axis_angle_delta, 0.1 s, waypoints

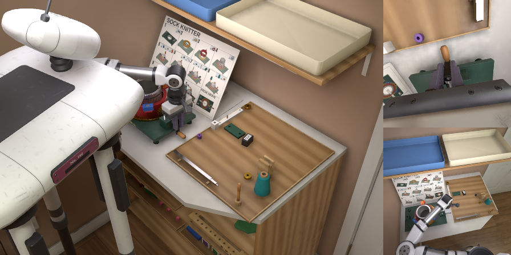R 616 -13 59, 0 0 -100, -97 26 0, 16. Base. Camera -428 -785 1179, 62 42 -66, 55 -84 -2

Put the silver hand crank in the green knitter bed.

position: 0.0 0.0 -0.1; rotation: -0.62 0.78 0.05 0.2; gripper: 2.4
base: 0.0 0.0 0.0
